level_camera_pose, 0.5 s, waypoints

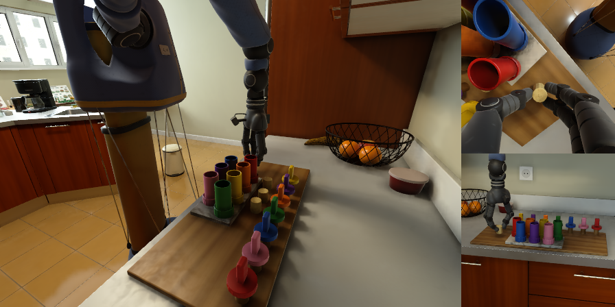R 80 293 696, 1 100 -1, -29 1 96, 18, tips 0 -21 177, 15 21 179, -15 19 178. Base. Camera 365, -1 37 93, 100 2 0
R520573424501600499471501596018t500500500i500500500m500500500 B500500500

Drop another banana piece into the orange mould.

R517553414500600499498501600004t500506498i500495498m500496499
